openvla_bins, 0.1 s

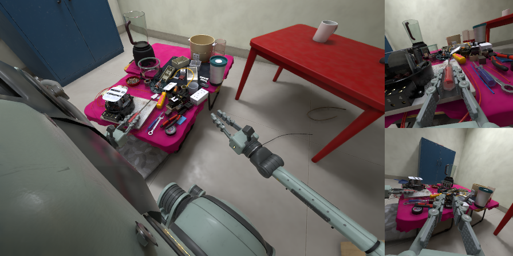R 99 -44 584, -56 -65 52, 83 -43 35, 20. L -294 -52 763, 38 -70 60, 92 30 -24, 20. Camera 604, 0 -62 -78

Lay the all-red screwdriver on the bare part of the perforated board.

128 128 128 128 128 128 44 128 130 130 128 128 128 0
